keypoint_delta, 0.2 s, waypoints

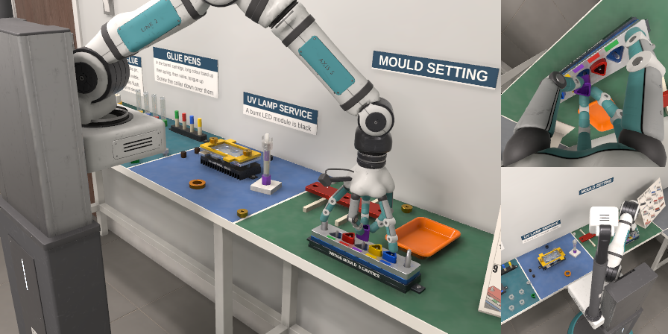R 257 540 996, 0 100 0, 72 0 69, 16, tips 0 -15 145, 89 -29 145, 9 13 146, -10 13 146, -89 -29 145. Base. Camera 633, 0 37 93, 100 -1 0

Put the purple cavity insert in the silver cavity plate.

R499509501512500511490500490t500511494i500500500m488492493r510491493l500500500 B501500500
